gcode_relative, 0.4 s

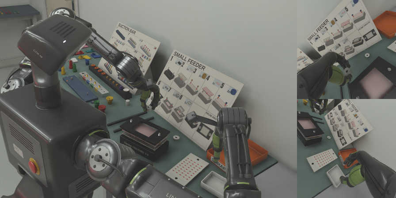R 382 -327 963, 1 1 -100, 90 43 1, 40, tips 15 19 124, 23 74 125, 6 74 125, -10 40 66, -21 40 59. L 456 23 944, 0 1 -100, -99 12 0, 20, tips 15 -29 124, 24 -63 125, 6 -65 126, -10 -43 56, -22 -42 51. Base. Camera -315 -624 1563, 66 56 -50, 67 -74 5

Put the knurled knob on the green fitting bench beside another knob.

T1 G91 G1 X0.0 Y0.3 Z0.1 A0.0 B0.0 C0.0 S40.1
T2 G91 G1 X24.4 Y-10.2 Z-0.2 A0.1 B0.5 C-34.3 S5.5
